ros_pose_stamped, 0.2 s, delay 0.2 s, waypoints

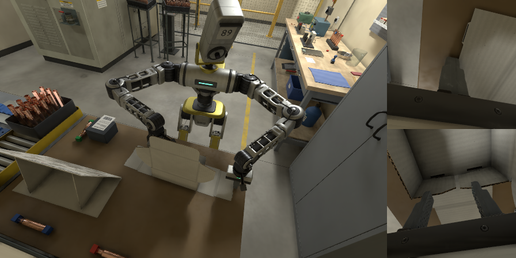R 431 -165 906, -1 -1 -100, 99 -10 -1, 62. L 484 236 833, 1 8 -100, -11 -99 -8, 0. Base. Camera 956 59 1630, -71 -8 -70, -18 98 7
right_pose: {position: {x: 0.4314, y: -0.1650, z: 0.9059}, orientation: {x: 0.743, y: 0.669, z: -0.006, w: 0.001}}
right_gripper: {position: 0.0621}
left_pose: {position: {x: 0.4841, y: 0.2362, z: 0.8330}, orientation: {x: -0.998, y: 0.054, z: -0.004, w: 0.038}}
left_gripper: {position: 0.0000}
base: {forward: 0.0000, left: 0.0000, turn_left: 0.000}

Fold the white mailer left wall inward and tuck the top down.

right_pose: {position: {x: 0.4341, y: -0.1652, z: 0.8942}, orientation: {x: 0.745, y: 0.667, z: 0.000, w: 0.002}}
right_gripper: {position: 0.0615}
left_pose: {position: {x: 0.4846, y: 0.2312, z: 0.8325}, orientation: {x: -0.998, y: 0.058, z: -0.003, w: 0.034}}
left_gripper: {position: 0.0003}
base: {forward: -0.0004, left: -0.0002, turn_left: 0.000}
